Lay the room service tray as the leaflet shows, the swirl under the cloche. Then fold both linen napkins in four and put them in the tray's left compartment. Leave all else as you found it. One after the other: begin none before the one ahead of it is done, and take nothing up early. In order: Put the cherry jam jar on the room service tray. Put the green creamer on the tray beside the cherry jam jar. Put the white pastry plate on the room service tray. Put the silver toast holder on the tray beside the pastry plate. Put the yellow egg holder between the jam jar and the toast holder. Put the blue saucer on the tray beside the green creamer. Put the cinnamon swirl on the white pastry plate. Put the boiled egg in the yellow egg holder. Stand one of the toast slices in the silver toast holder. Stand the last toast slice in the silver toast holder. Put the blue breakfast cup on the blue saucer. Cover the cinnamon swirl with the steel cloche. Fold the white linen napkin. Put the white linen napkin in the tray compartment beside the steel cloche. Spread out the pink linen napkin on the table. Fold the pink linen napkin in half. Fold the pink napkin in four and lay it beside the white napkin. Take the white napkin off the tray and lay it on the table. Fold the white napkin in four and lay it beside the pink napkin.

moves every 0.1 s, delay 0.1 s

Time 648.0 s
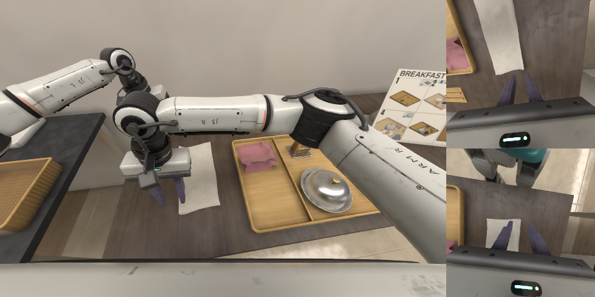C551 R466603285497598482401495486044e542541301 L447603354522598503403522486027e395541287 E500552

hold
hold
hold
R502500502500507500540 L498500499500498499540
R504499505501515499540 L497499499499495499540
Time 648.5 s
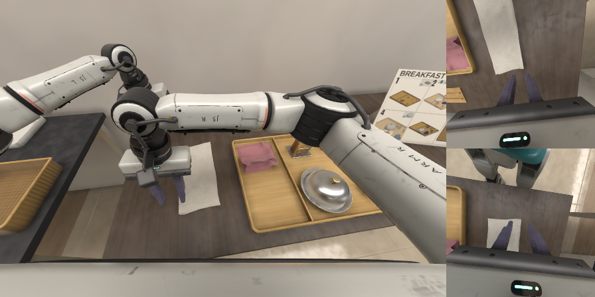C551 R466602286497598482401495487044e543541301 L447603354521598503403521486027e395541287 E500552

R505499506501518498540 L497499499498494500540
R505499505501517498540 L497499499499494500540
R506499505502517498540 L496499498499494500540
R505499505502518498540 L496499498499494499540
R505499505501518498533 L497499499499495499540
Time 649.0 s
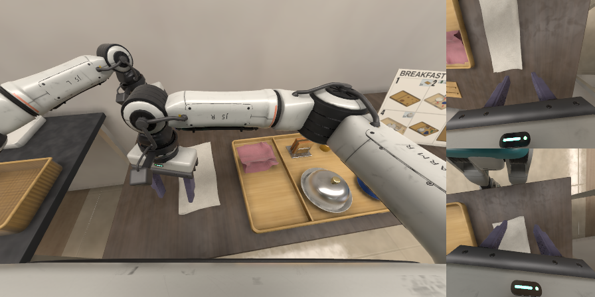C551 R469602288495599487402498520093e547540302 L445602354521598503406521475078e393541286 E500552

R505499506501518498500 L496500498498495500528e497495498
R505500506501517498500 L496500498498494500500e497496498
R505500505501517498500 L497499498499494499500
R505499505502518498500 L497500498499494499500
R505499506502518498500 L497499498499494500500
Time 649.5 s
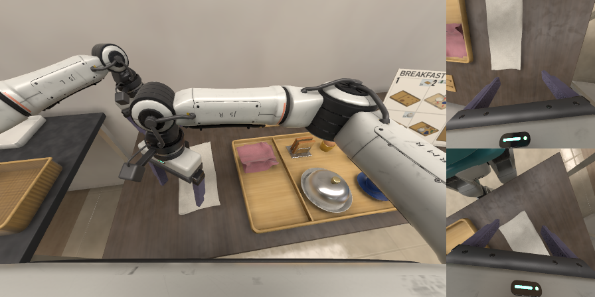C551 R471601291495599490415501552116e550538303 L443602353522598503409522464116e392540285 E500552

R506500506501518498500 L497499497498494500500
R506500506501518498500 L497500497498494500500
R505500506502517498500 L497500498499494499500
R505500506502517498500 L497500498499494499500
R505500506501518499500 L498500497499494500500
